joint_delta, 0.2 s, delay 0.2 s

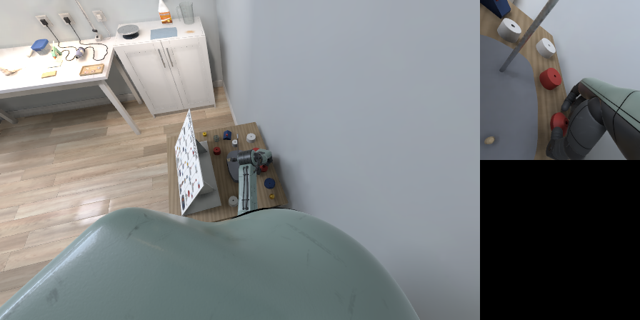R joints -34 6 98 -28 -75 22, 552 213 771, 3 -26 -97, 99 14 0, 23, tips 22 27 129, 22 86 130, 8 52 88, -13 49 79. Torso joints 643. Base. Head 35 58. Camera 87 40 1609, 44 30 -85, 57 -82 0

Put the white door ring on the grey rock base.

R498504529503470486506t499494503i499505503m500500501r500500500 B500500500 E500500
